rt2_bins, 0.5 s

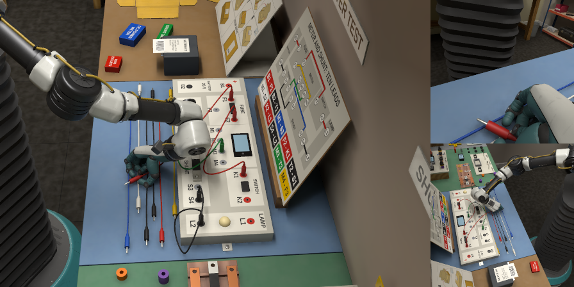R 90 -560 -3, -46 14 -88, 24 97 3, 8, tips 18 30 106, 18 63 108, 6 43 74, -10 40 66, -21 39 59. Base. Camera -711 -1221 1131, 63 34 -69, 50 -87 3

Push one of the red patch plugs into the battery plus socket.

0 128 128 128 128 128 128 253 128 132 128 129 123 128 128 128 128 128 128 128 128 128 128 128 128 128
